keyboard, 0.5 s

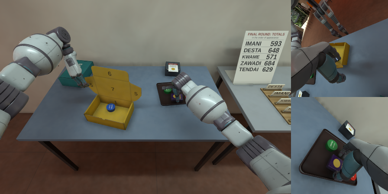R 224 715 683, 18 98 -2, 9 0 100, 69, tips 21 14 153, 30 103 154, 6 103 155. L -385 554 660, 8 95 30, -47 -23 85, 64, tips 21 -16 153, 30 -101 155, 6 -100 155. Base. Head -10 47. Camera 749, 0 73 68, 100 0 0

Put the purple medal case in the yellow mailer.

R> f7 x10 thumb 0 6 0 index 0 -8 0 middle 0 -8 0
